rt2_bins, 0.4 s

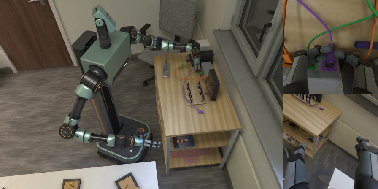R 446 -246 142, 61 62 -49, 79 -47 38, 126, tips 0 -75 146, 12 74 147, -12 74 147. L 496 569 39, 11 4 -99, -52 85 -3, 11, tips 0 17 130, 12 -7 131, -12 -15 131. Base. Camera 813 -938 1558, -32 55 -77, 90 42 -8

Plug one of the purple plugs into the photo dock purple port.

0 128 128 128 128 128 128 0 128 128 128 128 128 128 128 128 128 129 129 129 124 132 126 255 128 129 129 128 127 129 128 127 129 128 128 128
